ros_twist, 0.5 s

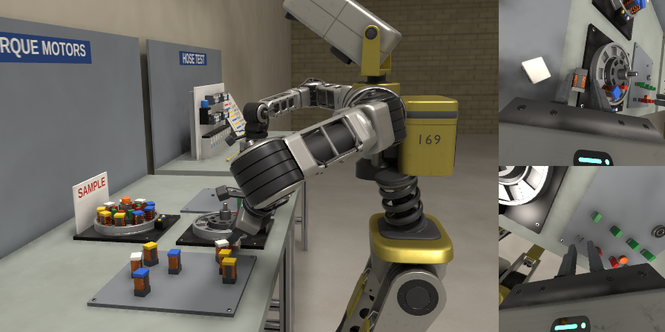R 363 -233 86, 0 0 -100, 74 -67 0, 21. L 363 98 42, 55 -43 -71, -3 -86 50, 34. Base. Camera 116 1102 422, 19 -96 -21, -98 -19 -2

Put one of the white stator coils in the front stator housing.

right_twist: {linear: {x: 0.000, y: 0.000, z: 0.000}, angular: {x: 0.00, y: 0.00, z: 0.00}}
right_gripper: {position: 0.021}
left_twist: {linear: {x: 0.002, y: -0.008, z: -0.016}, angular: {x: 0.00, y: 0.00, z: 0.00}}
left_gripper: {position: 0.034}
cmd_vel: {linear: {x: 0.000, y: 0.000}, angular: {z: 0.000}}
